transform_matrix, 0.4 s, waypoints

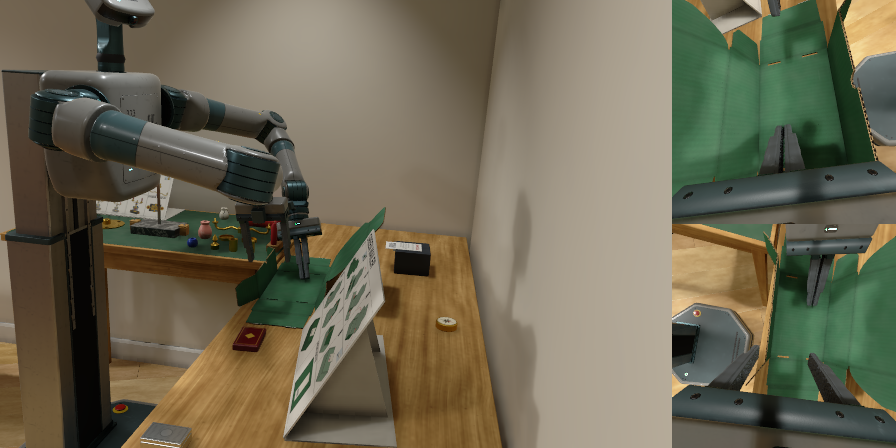R 432 96 117, 10 22 -97, 99 1 10, 90. L 501 244 20, 25 -46 -85, -97 -13 -21, 4. Base. Camera 821 -1318 610, -14 95 -26, 98 16 6
right matrix: -0.038 0.994 0.098 0.432 0.974 0.015 0.225 0.096 0.222 0.104 -0.969 0.117; gripper: 0.090
left matrix: 0.015 -0.968 0.251 0.501 -0.880 -0.132 -0.456 0.244 0.474 -0.214 -0.854 0.020; gripper: 0.004
base: 0.000 0.000 0.000

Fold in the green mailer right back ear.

right matrix: -0.039 0.999 -0.017 0.480 0.933 0.043 0.358 -0.008 0.359 -0.002 -0.933 0.102; gripper: 0.128
left matrix: 0.020 -0.970 0.242 0.498 -0.882 -0.131 -0.453 0.244 0.471 -0.205 -0.858 0.013; gripper: 0.008
